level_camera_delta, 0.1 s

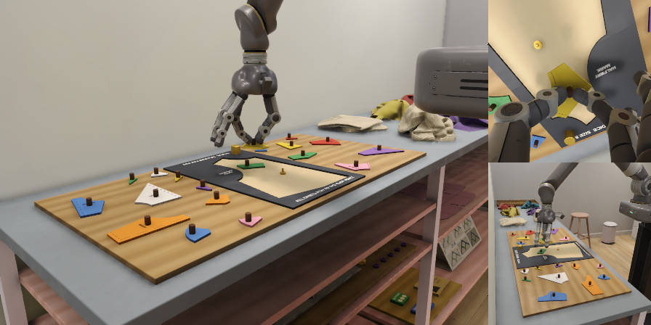R 18 212 1033, -4 100 -1, -97 -4 -24, 6, tips 0 -15 176, 30 95 177, 0 14 178, -30 95 177. Base. Camera 315, -1 26 96, 100 3 0

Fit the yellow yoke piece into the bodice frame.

R488503521500463500494t500509496i500501500m500487495r500501500 B500500500
